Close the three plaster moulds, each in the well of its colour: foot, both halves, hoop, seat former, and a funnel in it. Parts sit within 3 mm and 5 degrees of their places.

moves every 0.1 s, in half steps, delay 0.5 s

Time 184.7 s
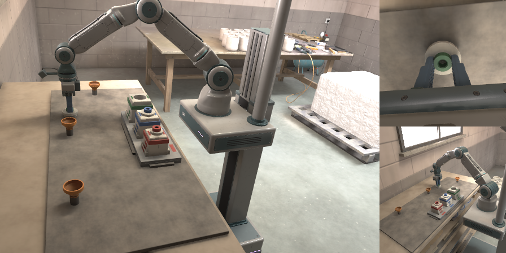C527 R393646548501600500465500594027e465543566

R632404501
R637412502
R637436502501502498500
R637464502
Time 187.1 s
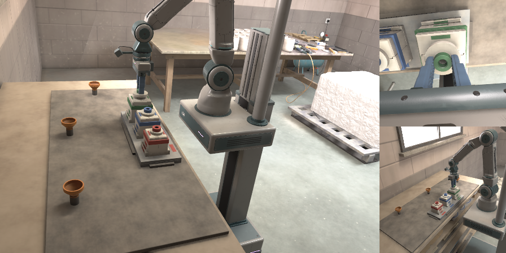C527 R464619548501600500467501594027e528506571

hold
hold
R500502500500500500514
hold
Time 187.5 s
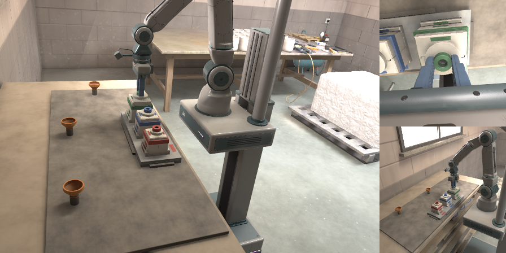C527 R464622548501600500467501594027e527507571

hold
hold
hold
hold
R500488500
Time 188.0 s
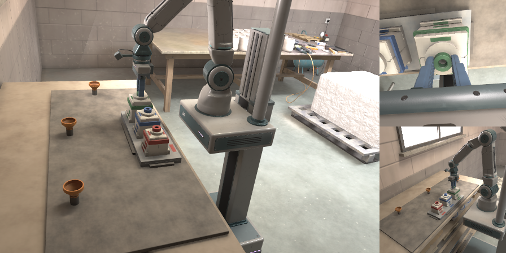C527 R464622548501600500467501594032e527507571

R500476500
R496464505
R487460513500500500529
R468472533
R448488553
R427500575
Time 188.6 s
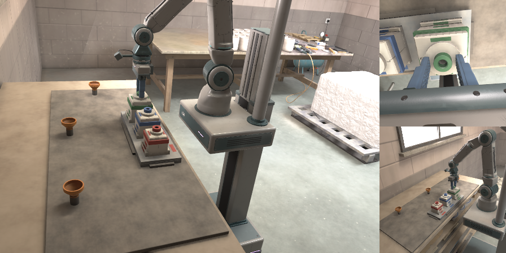C527 R464622548501600500467501594041e527507571

R413502587
R407502595
R406500596502500501500
R406500596
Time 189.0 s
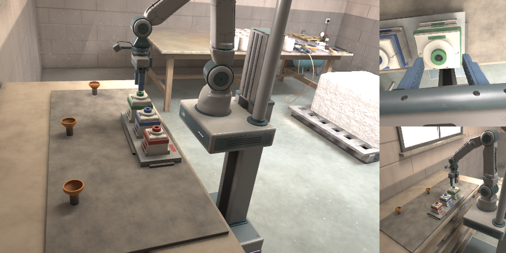C527 R461615551500600499467501594070e530506572

R408500596
R407504595e420532536
R407512595502498501500e419540540
R407534595
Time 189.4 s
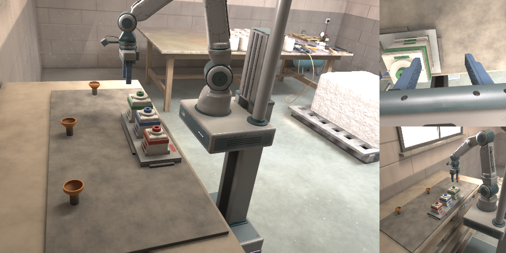C527 R442615570501600499467501594070e514509575

R408558593
R417574582
R432578569
R457560545
